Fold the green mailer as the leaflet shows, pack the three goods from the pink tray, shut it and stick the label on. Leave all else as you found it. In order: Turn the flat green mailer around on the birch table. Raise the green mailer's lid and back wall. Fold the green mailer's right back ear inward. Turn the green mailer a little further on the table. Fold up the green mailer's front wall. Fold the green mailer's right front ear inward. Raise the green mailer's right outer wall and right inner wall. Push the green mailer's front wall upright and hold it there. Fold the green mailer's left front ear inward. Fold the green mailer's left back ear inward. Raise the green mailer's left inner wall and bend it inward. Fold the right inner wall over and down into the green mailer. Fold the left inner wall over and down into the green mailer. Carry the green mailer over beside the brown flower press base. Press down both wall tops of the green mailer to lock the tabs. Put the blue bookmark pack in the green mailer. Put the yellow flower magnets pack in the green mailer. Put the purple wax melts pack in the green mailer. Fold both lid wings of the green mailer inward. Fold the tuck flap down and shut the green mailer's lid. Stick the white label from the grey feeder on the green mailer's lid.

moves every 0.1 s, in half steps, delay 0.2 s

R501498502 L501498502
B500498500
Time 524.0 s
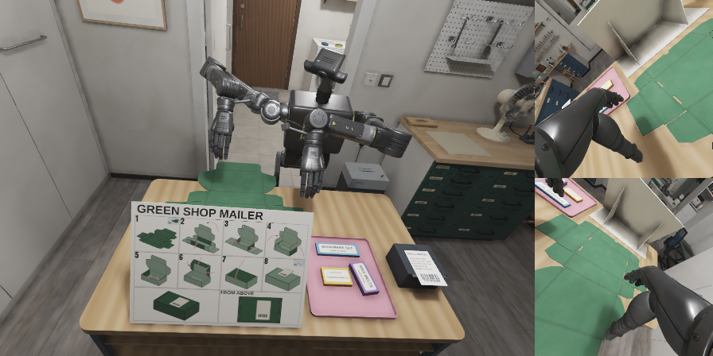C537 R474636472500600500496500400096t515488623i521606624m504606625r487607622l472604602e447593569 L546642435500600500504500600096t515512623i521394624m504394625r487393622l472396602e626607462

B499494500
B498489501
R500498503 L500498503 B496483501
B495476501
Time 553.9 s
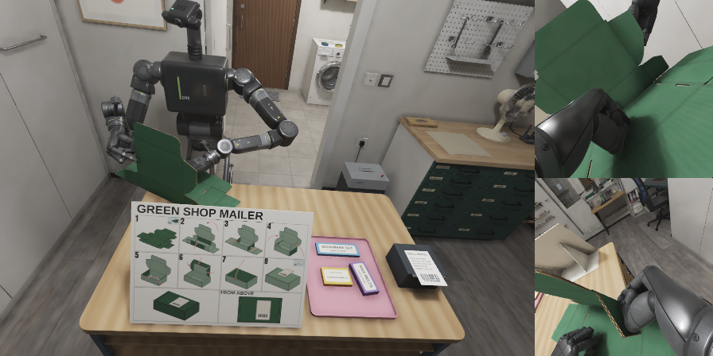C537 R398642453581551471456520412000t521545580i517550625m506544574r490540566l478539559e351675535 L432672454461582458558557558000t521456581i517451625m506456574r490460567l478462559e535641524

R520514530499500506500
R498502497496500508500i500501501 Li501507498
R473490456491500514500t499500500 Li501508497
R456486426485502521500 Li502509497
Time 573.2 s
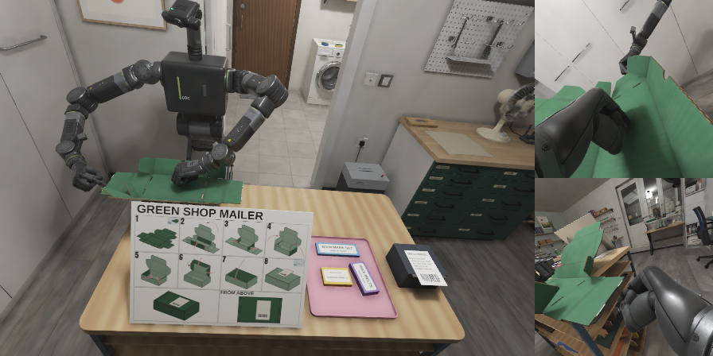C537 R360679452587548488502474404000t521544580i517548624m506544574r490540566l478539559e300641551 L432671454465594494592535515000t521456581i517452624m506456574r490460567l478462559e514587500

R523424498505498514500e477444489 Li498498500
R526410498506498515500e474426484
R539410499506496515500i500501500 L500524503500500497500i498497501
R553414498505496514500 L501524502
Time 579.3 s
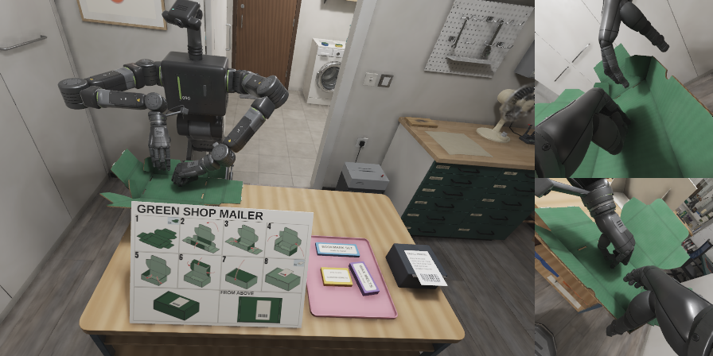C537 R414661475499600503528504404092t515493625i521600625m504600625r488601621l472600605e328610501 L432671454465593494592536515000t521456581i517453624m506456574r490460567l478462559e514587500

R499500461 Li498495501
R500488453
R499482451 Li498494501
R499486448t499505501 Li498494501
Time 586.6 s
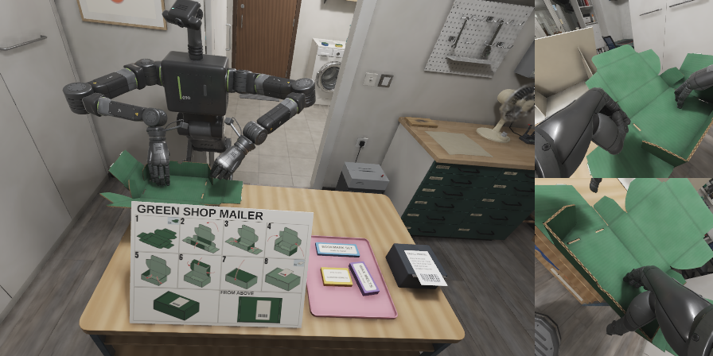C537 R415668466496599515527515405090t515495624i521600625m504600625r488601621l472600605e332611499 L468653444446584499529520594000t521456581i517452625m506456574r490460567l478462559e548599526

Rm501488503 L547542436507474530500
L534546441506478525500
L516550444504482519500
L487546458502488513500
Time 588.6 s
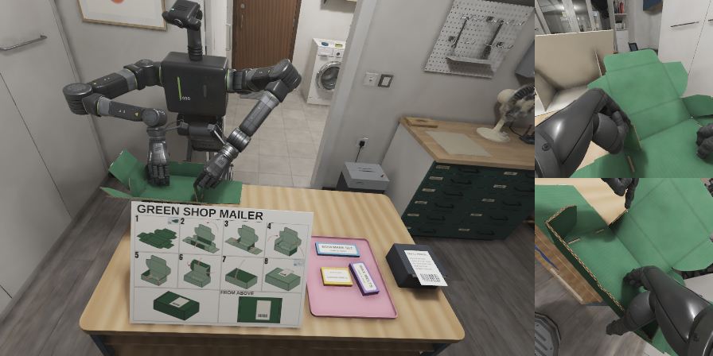C537 R414668466496599515527515405090t516495624i521600625m504599625r488601621l472600605e332612499 L454650434441579482506526596000t521456581i517453624m506456574r490460567l478462559e525572512

Rm501492502
Li500501500
Li500499500
Rm501492503
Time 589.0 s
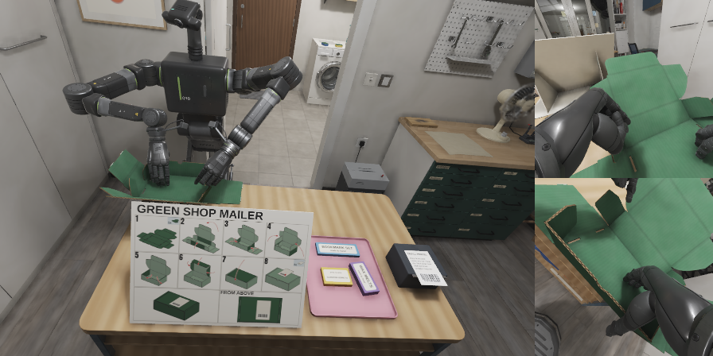C537 R414668466496599515527515405092t515493624i521600625m504599625r488601621l472600605e332612499 L454649434442579483507526596000t521456581i517453624m506456574r490460567l478462559e525572512

L497500500
Rt499501500
hold
Rm500492503
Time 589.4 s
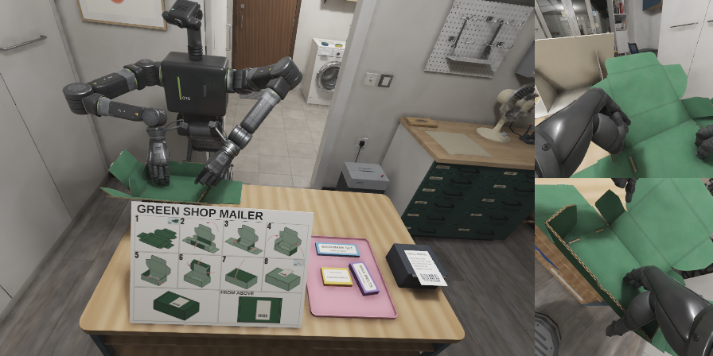C537 R414668466496599515527515405092t515493624i521600625m504600625r488601621l472600605e332612499 L454649434442579483507526596000t521456581i518454624m506456574r490460567l478462559e525572512

hold
L501498502
Rm501493502 L514496509494498502500
L532496524488496504500e546518526
L556496543482492506500e578534549
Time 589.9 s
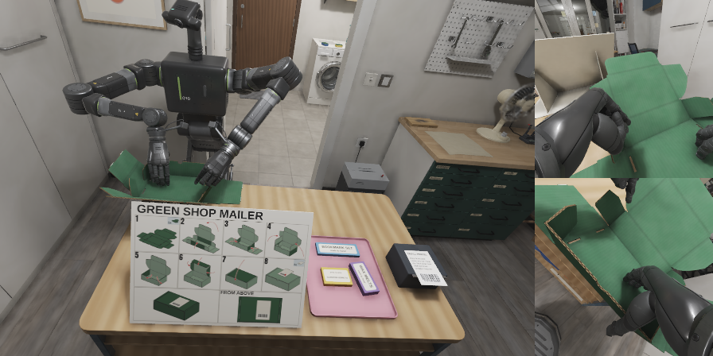C537 R414668466496599514527515405092t515493624i521600625m504600625r488601621l472600605e332612499 L454649434441579483507526596000t521456581i518454624m506456574r490460567l478462559e526573513

L572500559477490509500e597554568
R495526514 L576508571473490510500e608584587
Rm501494503 L571516574471488511500e606610601
Re504512499 L568528579470488510500e593626613
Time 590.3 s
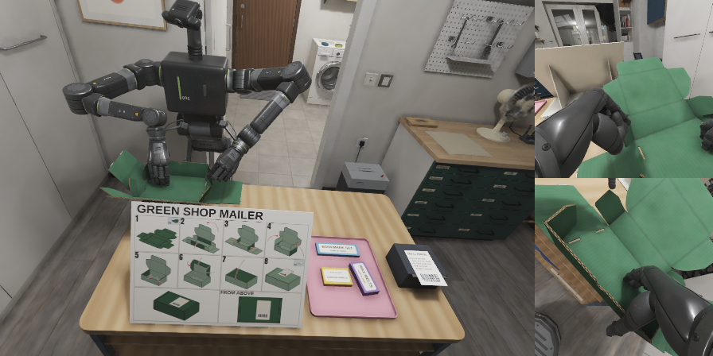C537 R414668466496599515527515405092t515493624i521600625m504600625r488601621l472600605e332612499 L466649443439573468499540592000t521456581i518454624m506456574r490460567l478462559e545583526

L563534583470488510500e568618617
L557540582470488510500e543594603
L552548581471488511500e523568580
L541560577471490511500e510554547
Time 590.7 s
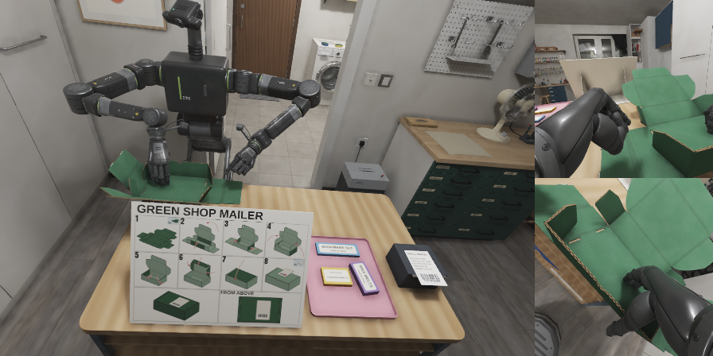C537 R414668467496599515527515405093t515493624i521600625m504601625r488601621l472600605e332612499 L480654459439560448488558580000t521456581i518454624m506456574r490460567l478462559e560606549

L533568570471490511500e498546511
L521582552473490510500e485562476
Rt500501501m501492502 L508588529474490509500
L500574493480492507500i500498501
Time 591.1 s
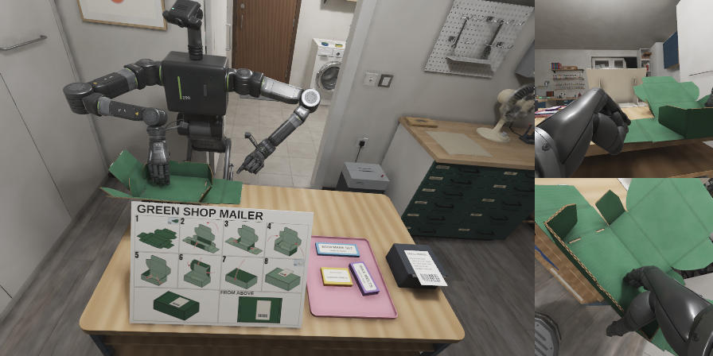C537 R414668467496599514527515405093t515493624i521600625m504601625r488601621l472600605e332612499 L489666474440542432477573565000t521456581i518454624m506456574r490460567l478462559e560617554

L496548464488496504500
L497510458
L498478470
Rt500503501m501492502 L498454477503500500500
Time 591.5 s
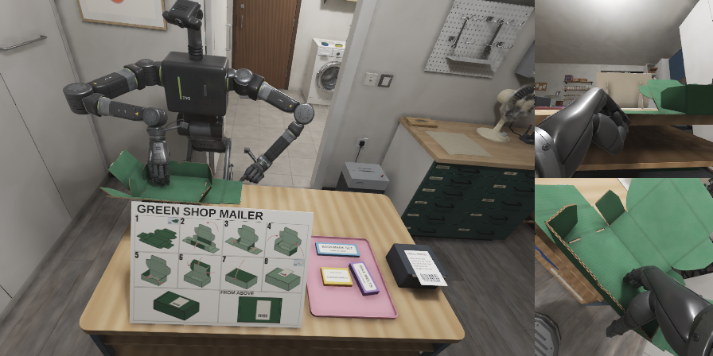C537 R414668467496599514527515405094t515492624i521600625m504601625r488601621l472600605e331612499 L490679472442531425472579554000t521456581i518453624m506456574r490460567l478462559e554627544

L495446479504502502500i499499500
L485436476511508505500
L473426477518512507500i499497501
Rt500502500m502490502 L457422482523516508500i499497501
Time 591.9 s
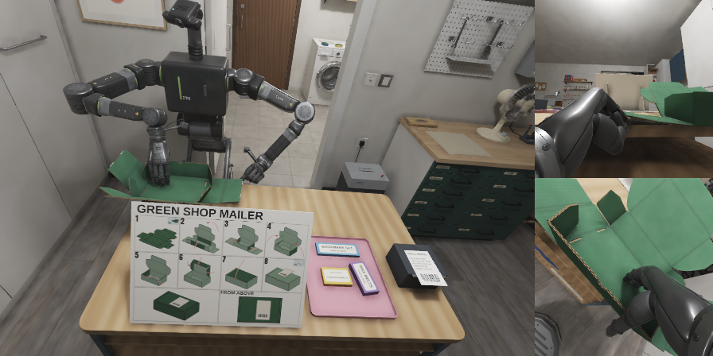C537 R414668467496599515527515405093t515493625i521600625m503602625r488601621l472600605e332612499 L489670468441531426471578556000t521456581i518455624m506456574r490460567l478462559e557621547

Rt500502500 L443426487523518508500e509462509
L430436489524518510500i499497501
L422450492525516507500i499496501
Rm503490503 L418466493525514504500
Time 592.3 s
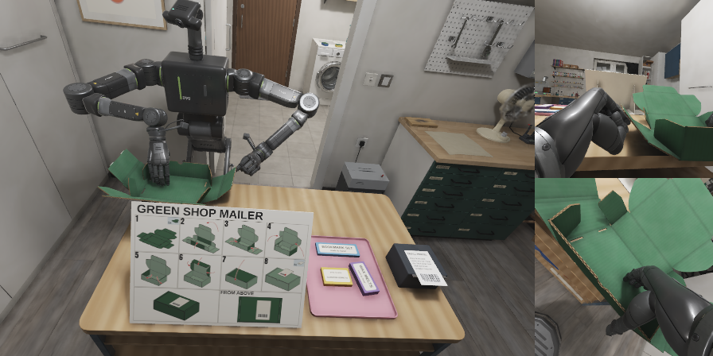C537 R414668467495599515526515405092t516494625i521600625m503602625r488601621l472600605e332612499 L480655465431538438474566570000t521456581i517453624m506456574r490460567l478462559e559614549

Rt499501500m503490503 L418480493524512500500
L417494489526512498500
Rt498500500m502489503 L422508488526512496500i499497501e469480431
Rm502489503 L435514488524510495500e466472433
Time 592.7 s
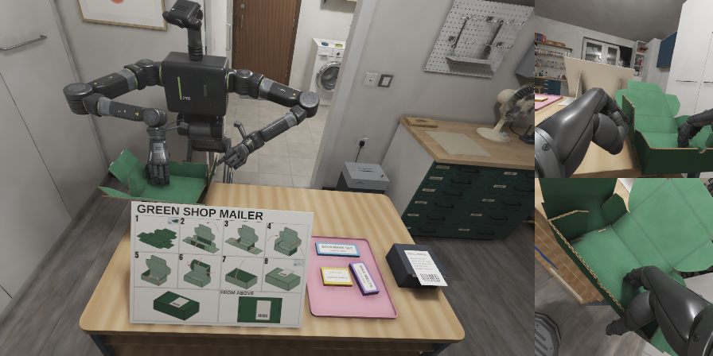C537 R414668467495599514526515405092t516494624i521600625m504601625r488601621l472600605e332612499 L464649464425546453480552583000t521456581i517452624m506456574r490460567l478462559e556612540

L455512489522508496500
L485498489517506500500
L516484491515506507500
L551470488515508511500i500499500
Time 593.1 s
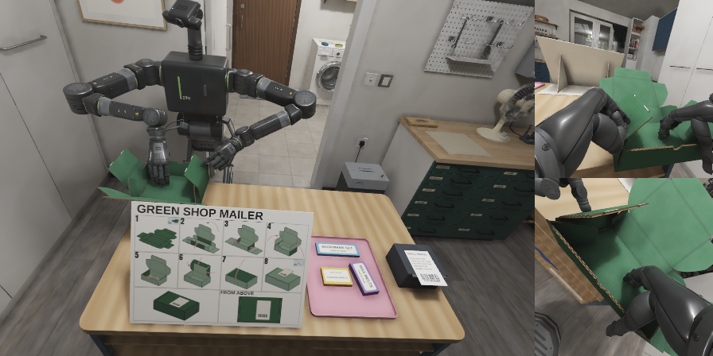C537 R414668467495599514526515405093t515493624i521600625m504601625r488601621l472600605e332612499 L452651462423554467487538592000t521456581i517451625m506456574r490460567l478462559e552606531

Rm502489503 L572464487518510514500
L567480490515508514500
L551500495511504509500i500502499
L539512496510504507500i500502500
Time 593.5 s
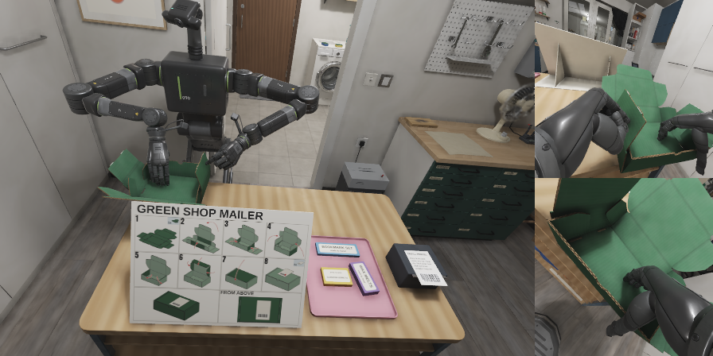C537 R414668466496599514526515405093t515493624i521600625m504601625r488601621l472600605e332612499 L463645460417550477490527596000t521456581i517450625m506456574r490460567l478462559e557605543

L536512496508504507500i500501500
L536516496508504507500i500501500
L536518496506504505500
L532520494505502504500
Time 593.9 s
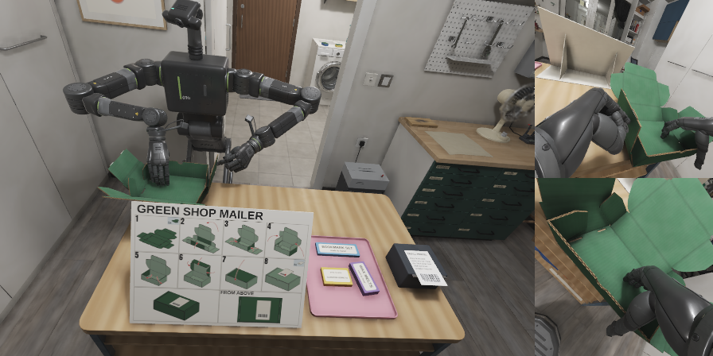C537 R414668466496599514526515405092t515493624i521600625m504601625r488601621l472600605e332612499 L472647460413547483492520598000t521456581i517451625m506456574r490460567l478462559e559612550

L530520493505502504500
L527520493505502504500
Rm502489502 L531520488506504505500e495534506
L539518462510506507500e487546489
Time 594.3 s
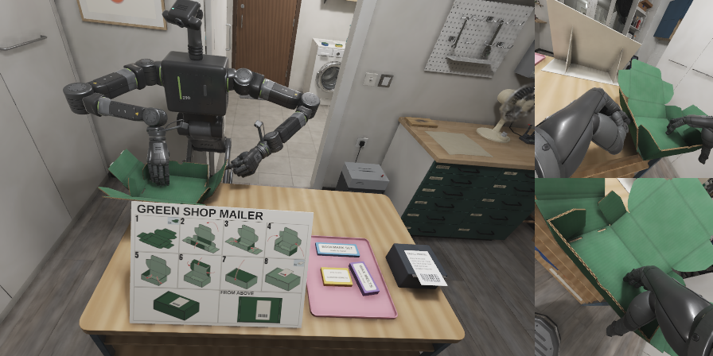C537 R414668466496599514526515405092t515493624i521600625m504601625r488601621l472600605e332612499 L479651459411545487493515599000t521456581i517452625m506456574r490460567l478462559e559620554

L548518433513506511500e477550465
L551512413514506512500e468544442
L545506413514506512500e460542432
L533502429511506509500e464532440
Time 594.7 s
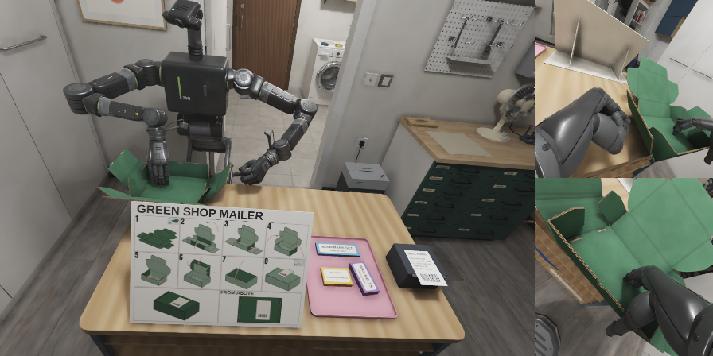C537 R414668466495599514526515405092t515493624i521600625m504601625r488601621l472600605e332612499 L488655451408540494496508600000t521456581i517452624m506456574r490460567l478462559e555629548

L522502452508504504500
L511498477
Rt500502501
hold
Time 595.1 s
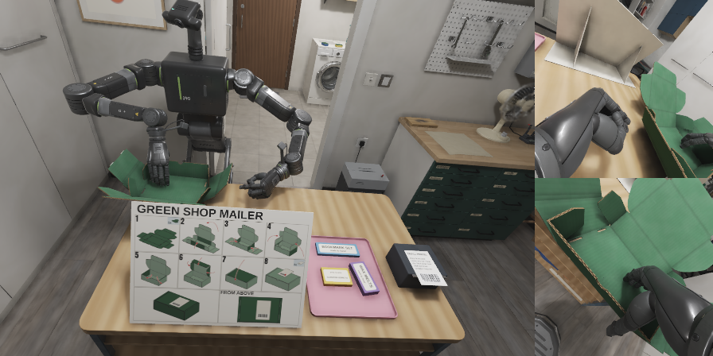C537 R414668466496599514526515405092t515493624i521600625m504600625r488601621l472600605e332612499 L494656438406534500500500600000t521456581i517452625m506456574r490460567l478462559e549633538

hold
hold
L499500498501500502500
Rm501493502
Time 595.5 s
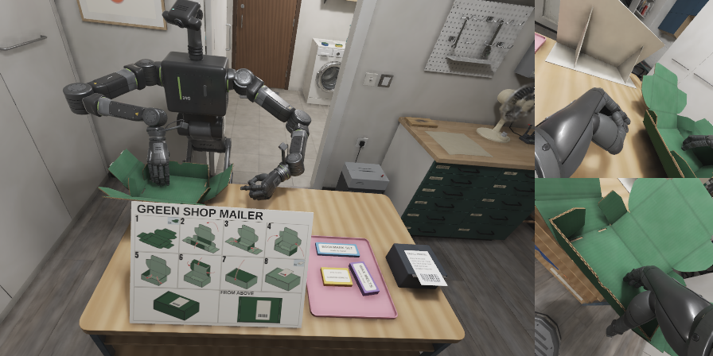C537 R414668467495599515527515405092t515493624i521600625m505598625r488601621l472600605e332612499 L494655438406535500500500600000t521456581i517452625m506456574r490460567l478462559e550633538

Rm501495502 Li500499500
Rm500497502 Lt500500510i499488503m500500507r500500502
Lt497512533i499471505m499492527r500502516l501502509
Rm500499502 Lt495539543i502452502m498467546r498483544l500496532
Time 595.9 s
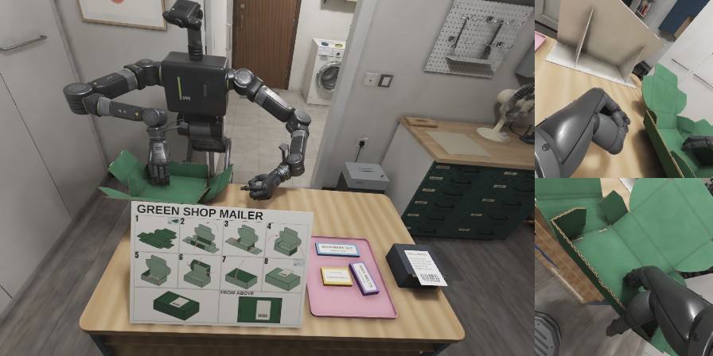C537 R414668467495599515527516405090t515493625i521600625m505596625r488601621l472600605e332612499 L494656438406534500500500600000t521456581i517452624m506456574r490460567l478462559e549633538

Rm500500503 Lt495551532i503456497m498445542r496451553l496468548
Lt497544513i503474497m499451524r497435537l495435533
Rm500501503 Lt499525499i503486496m500473505r500454513l496443513
Rm499502502 Lt499511498m500485500r501479499
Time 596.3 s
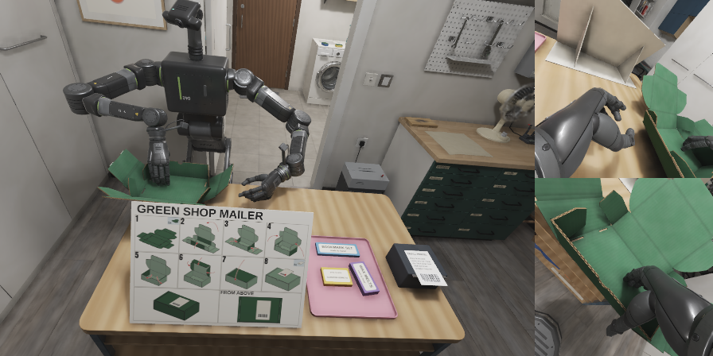C537 R414668467495599515527516405090t515493625i521600625m505596625r488601621l472600605e332612499 L494656438406534500500500600070t516495625i519403627m504417624r487433619l478447602e549633538

Rt501502499m499503502 Lr500490498l499489496
Rm499504502 Ll500495498
Rm499505502 Ll499495498
Rm499506502 Lr500498500l499497498
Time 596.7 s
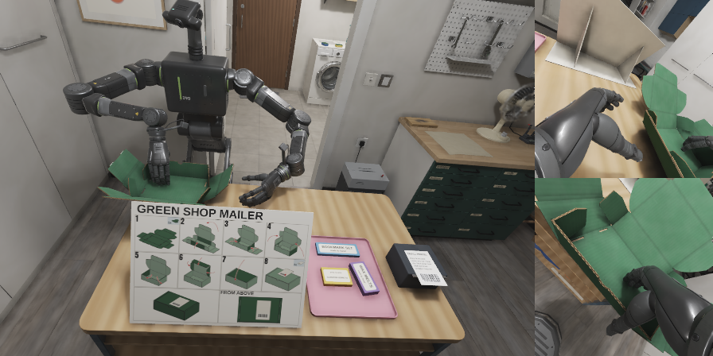C537 R415668467496599515527516405088t515495625i521600625m504596626r488601621l472600605e332612499 L494656438406534500500500600096t515512623i521395624m504395626r488396622l473400604e549633538

Rt499499500
Rm500507501
Rm500508501
Rt499499500
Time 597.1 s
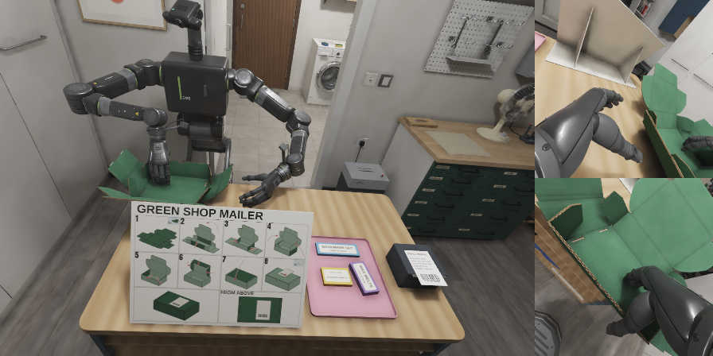C537 R415668467496599515527516405089t516495624i521600625m504597626r488601621l472600605e332612499 L494655438406534500500500600096t515512623i521394624m504394626r487393622l472399604e549633538

Rm499509501
Rt499500500
Rt499500501m499509501
Rm499510501
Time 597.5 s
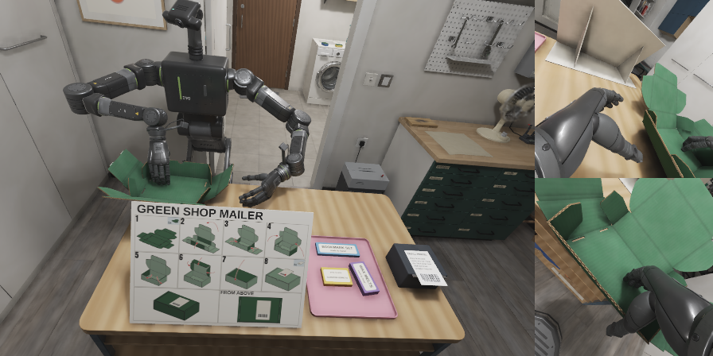C537 R414668467495599515527516405091t515493624i521600625m504598625r488601621l472600605e332612499 L494655438406534500500500600096t515512623i521394624m504394626r487393622l472399604e549633538

Rt500501501
Rm500510501
Rt500504501m500510501
Rt500505501
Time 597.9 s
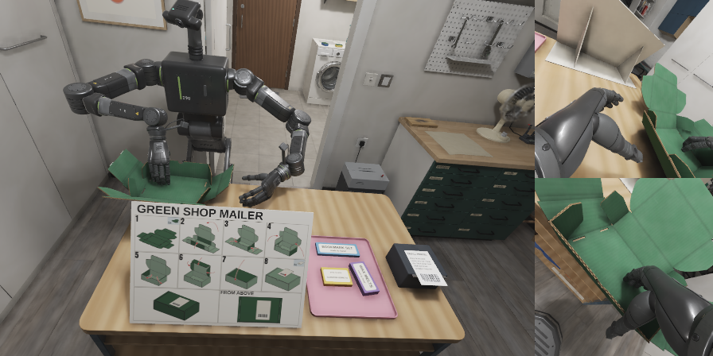C537 R414668468495599515527516405095t514490624i521600625m504599625r488601621l472600605e332612499 L494655438406534500500500600096t515512623i521394624m504394626r487393622l472399604e549633538

Rm500510501
Rt500504501m500511501
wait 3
Rt500502500m499512500
hold
Rt500501500
Rm500513500
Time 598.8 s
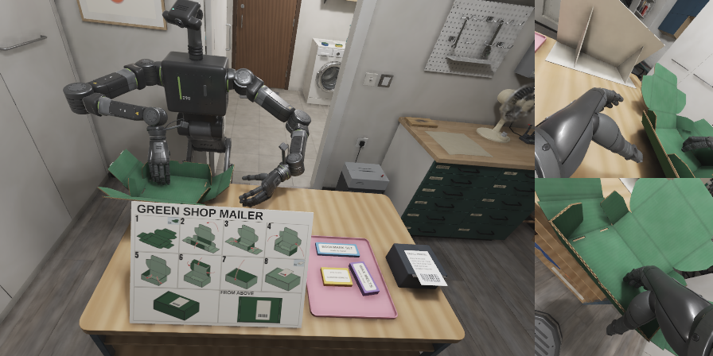C537 R414668468495599515527516405090t515495625i521600625m504599625r488601621l472600605e332612499 L494655438406534500500500600096t515512623i521394624m504394626r487393622l472399604e549633538

Rt500499500
hold
Rm500514500
hold
hold
hold
Rm499515500
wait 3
Rm500516499
Rt501500500
hold
hold
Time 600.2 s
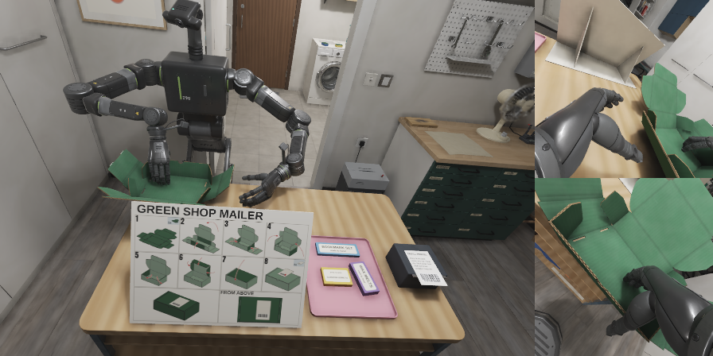C537 R414668468495599515527516405092t515493624i521600625m504599625r488601621l472600605e332612499 L494655438406534500500500600096t515512623i521394624m504394626r487393622l472399604e549633538

Rt499500500
hold
Rm499517498
hold
Rt499501500
hold
Rm500517499
Rt500501500
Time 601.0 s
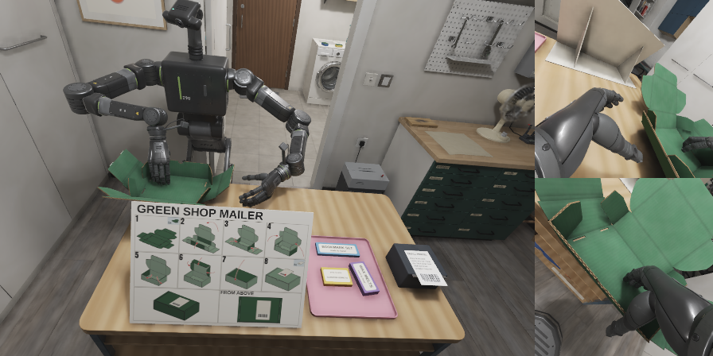C537 R414668468495599515527516405092t515493624i521600625m504600625r488601621l472600605e332612499 L494655438406534500500500600096t515512623i521394624m504394626r487393622l472399604e549633538

hold
Rt500501501
hold
hold
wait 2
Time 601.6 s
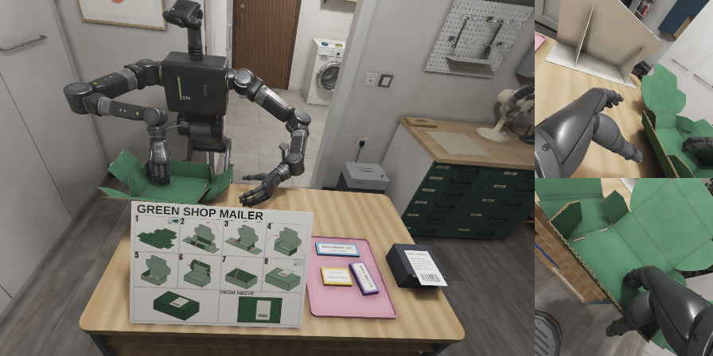C537 R414668468495599515527516405094t515492624i521600625m504600625r488601621l472600605e332612499 L494655438406534500500500600096t515512623i521394624m504394626r487393622l472399604e549633538

Rt500503501
hold
hold
Rt500504500
hold
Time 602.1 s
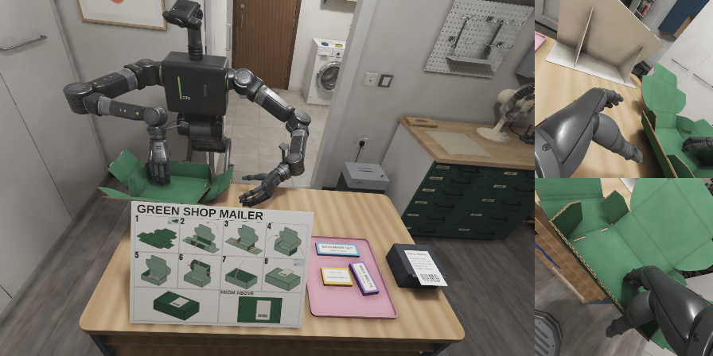C537 R414668468495599515527516405094t515492624i521600625m504601625r488601621l472600605e332612499 L494655438406534500500500600096t515512623i521394624m504394626r487393622l472399604e549633538

Rt500503500
hold
hold
Rt500499500
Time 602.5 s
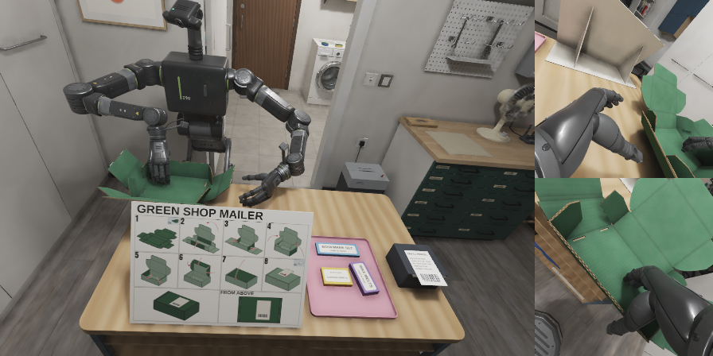C537 R414668468495599515527516405091t515494624i521600625m504600625r488601621l472600605e332612499 L494655438406534500500500600096t515512623i521394624m504394626r487393622l472399604e549633538

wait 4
Rt500499500m499517499 L493504480504502499500
L486506461509506499500
L474510434516512498500
Rt500501500i500496500m500506500r500497500l500498501 L467512420520514497500
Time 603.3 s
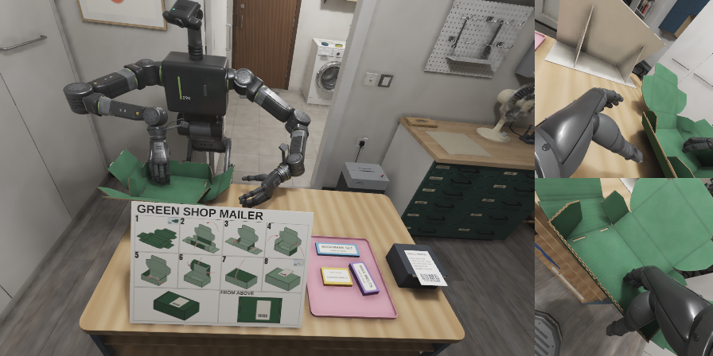C537 R414668468495599515527516405093t515493624i521600625m504600625r488601621l472600605e332612499 L493656435406534503502497600096t515512623i521394624m504394626r487393622l472399604e547634534

Ri500494500m500497500r500494500l500496502 L450508432519516499500
R494526499i500494500m500495500l500496502 L435504456513516498500
R494524502i500494500m500493501r500494500l500496502 L426500480508514497500
R492524503t500505501i500498500m500498501r500494500l500495502 L422492495505514496500
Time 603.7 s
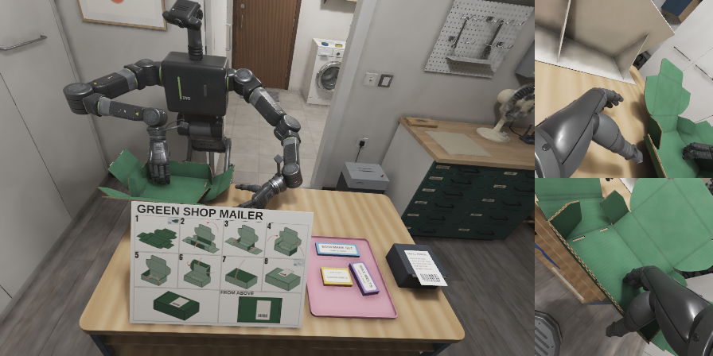C537 R415668467496599515527516405089t515492624i521595625m504597624r488596621l472596606e332612499 L484658423407534518513485598096t515512623i521394624m504394626r487393622l472399604e532632515

R494524505t500510502i500497501m500498501 L424490504502514499500e473492477
R494524505 L426490504500512500500
L432490505498508501500
R494524505 L440488509496506501500
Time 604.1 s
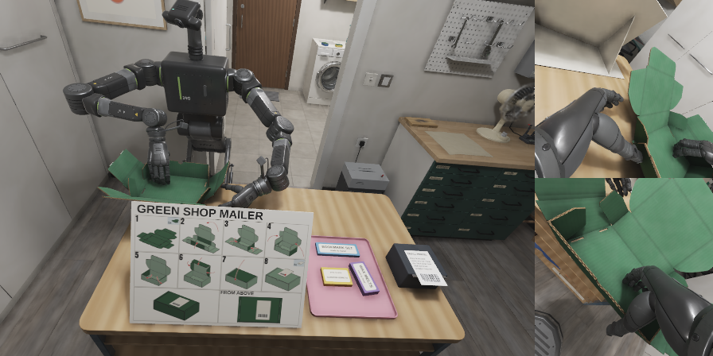C537 R415668467496599516527516405082t515497625i522593625m504595624r488590621l472592608e332612499 L469656423410534527523483596096t515512623i521394624m504394626r487393622l472399604e525631510

L455484520494504502500i500502501
R494524505 L470480534490502503500
L484478546487498502500
L489476553485496503500t501499500i501500500
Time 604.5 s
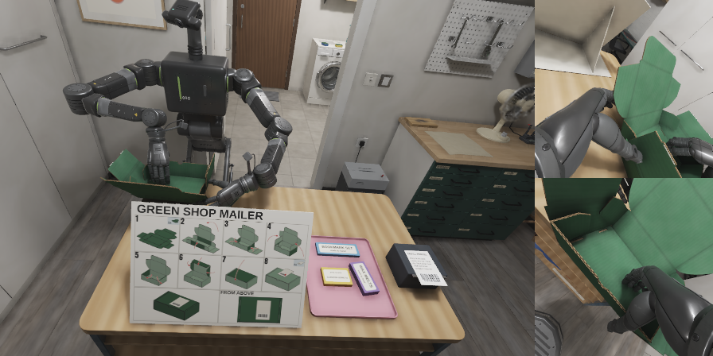C537 R415668466496599516527516405079t515499625i522592626m504593625r488590621l472591608e332612499 L460653427411534529526488596096t514513623i521395624m504394626r487393622l472399604e527633512

L493476555488490504500e559498554
Rt500504500i499497500m500499501r500498500l500498501 L494478554491486501500i500499499
L495480551494480502500
L490486547498478501500t501501500
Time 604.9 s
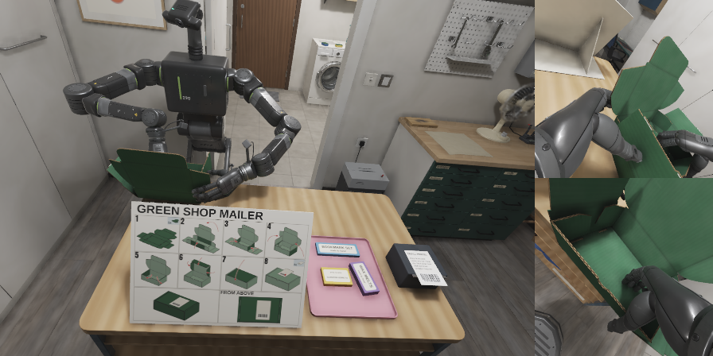C537 R415668466496599516527517405078t515500625i522591626m504593625r488590621l472591609e332612499 L458648437408535520520496598096t515511623i521395624m504394626r487393622l472399604e539632522

Rt500504500i499496500m500498501r500497500l500498500 L479494533504474499500i500501501
L471502518509470499500i500503502
L470508507510476500500i500506502
Rt500504500i499495500m500497500r500498500l500500499 L475510506510484500500i500507502e501446482
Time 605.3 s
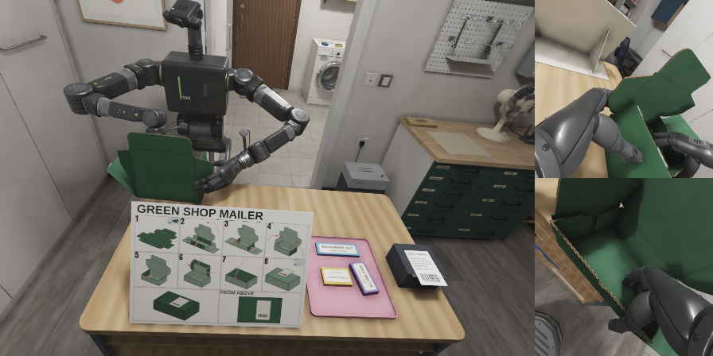C537 R415668466496599516527516405074t515503625i521590625m504592624r488586621l473586610e332612499 L455647443406535503501494600096t515512623i521395624m504394626r487393622l472399604e547625529

L469516508510492500500t502499500i500505501e493502490
Rt500502500m500497501r500498500l499501499 L474518504510488500500t502498500i500503501e486558505
Rt501500500i500497501m500498501l499503498 L482528499510482500500t502497500i500503501e482586513
Rt501499500i500498501l499503498 L486536495509476499500t501495501e481580514
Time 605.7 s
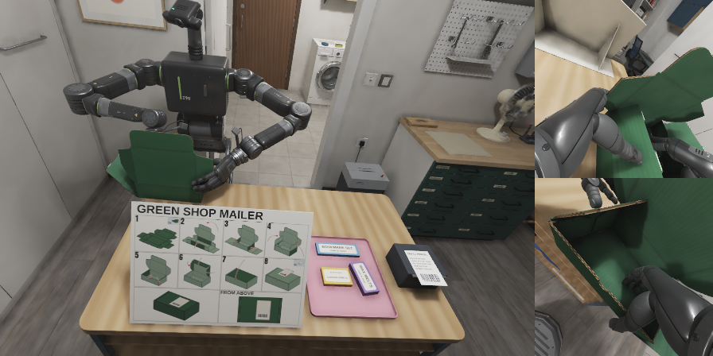C537 R415669466496599516527517405070t515504625i521589625m504591624r488585621l473583611e332612499 L451649444406533497492488599096t516513622i521401626m504394626r487393622l472399604e546624528

Rt500499500m500499501l499503498 L486536498507478500500t499495501i500501500
Rt500499500l499503498 L489528498504484499500t498494502
Rt500499500i500499500l499504498 Li499501500
Rl499504498 L496510498502496499500t497495501i499503501
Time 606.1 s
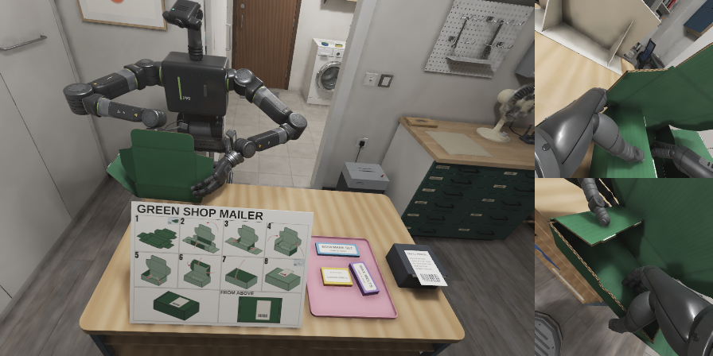C537 R415669466496599516527516405072t515503624i521589625m504590624r488584621l473582611e332612499 L449654444407533486480483596096t519511623i522400626m504394626r487393622l472399604e543636530

Rl499504498 Lt496497500i499504501
Rl499503498 Li499504501
Rl499503498 Lt495498500i499503500
Rl499503498 Lt495499500
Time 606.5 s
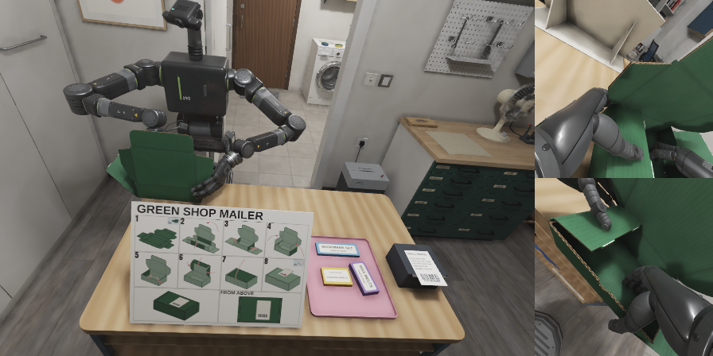C537 R415669466496599516527517405073t515502624i521589625m504590624r488584621l473582611e332612499 L449655444407533485478483596096t518509623i521401626m504394626r487393622l472399604e543637530

Rl499504498 Lt495499500i499504501
Rl499504498 Lt495499500
Rl499504498 Lt495499500i499505502
Rl499504498 Lt495499500i499504501
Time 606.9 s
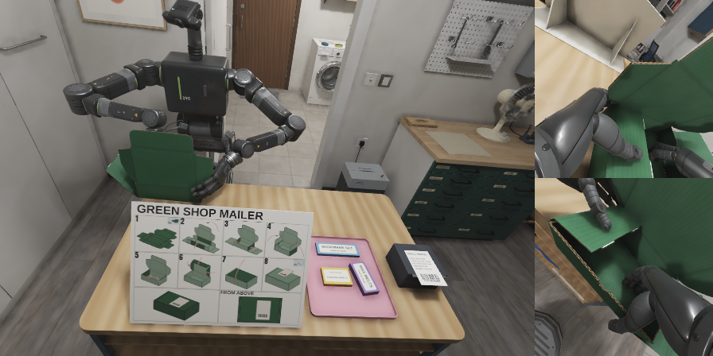C537 R415669466496599516527517405073t515502624i521589625m504590624r488584621l473582611e332612499 L449655444407533485478483596096t517508623i520402626m504394626r487393622l472398604e543637530

Li499502500
Rl499503498 Li500502500
Rl499503498
Rl499503498 Li501500500
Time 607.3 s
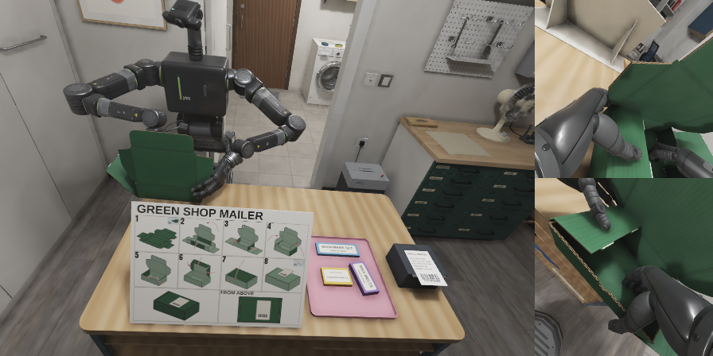C537 R415669466496599516527517405073t515502624i521589625m504590624r488584621l473582611e332612499 L449655444407533485478483596095t515508623i520402626m504394626r487393622l472398604e543637530

Li500501500
Lt496499500
hold
hold
Li500502501
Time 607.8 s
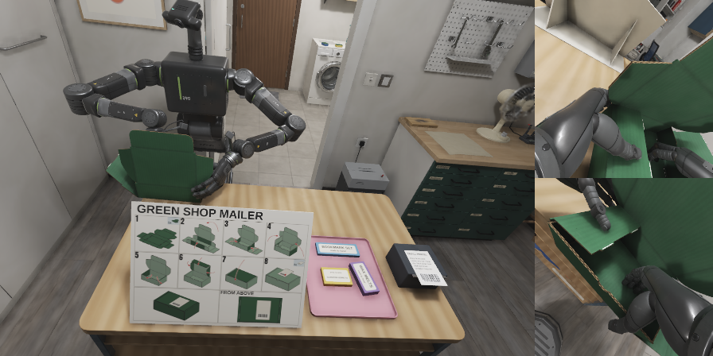C537 R415669466496599516527517405073t515502624i521589625m504590624r488584621l473582611e332612499 L449655444407533485478482596095t515508623i520402626m504394626r487393622l472398604e543637531

Lt497500500
Li500503501
hold
Lt498499500i500504501
